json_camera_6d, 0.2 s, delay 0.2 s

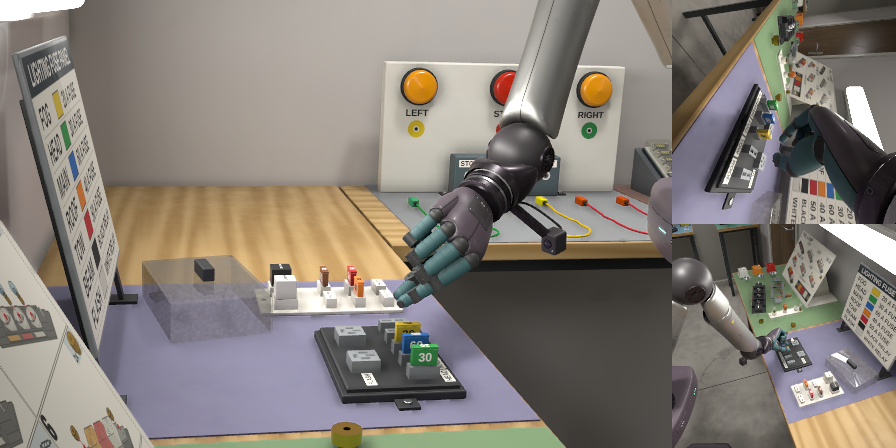R 78 76 1010, -76 65 5, 3 12 -99, 9, tips 14 29 124, 16 64 126, 6 43 74, -10 41 66, -22 39 59. Camera 1231, 3 -97 -23
{"arm": {"position": [0.078, 0.076, 1.010], "rotation": [0.653, 0.749, 0.108, 0.029, 0.117, -0.993], "gripper": 0.009, "thumb": [0.014, 0.029, 0.124], "index": [0.016, 0.064, 0.126], "middle": [0.006, 0.043, 0.074], "ring": [-0.010, 0.041, 0.066], "little": [-0.022, 0.039, 0.059]}}

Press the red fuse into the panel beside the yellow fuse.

{"arm": {"position": [0.062, 0.062, 1.068], "rotation": [0.588, 0.801, -0.111, -0.333, 0.115, -0.936], "gripper": 0.009, "thumb": [0.015, 0.029, 0.124], "index": [0.015, 0.064, 0.126], "middle": [0.006, 0.043, 0.074], "ring": [-0.010, 0.041, 0.065], "little": [-0.021, 0.039, 0.059]}}
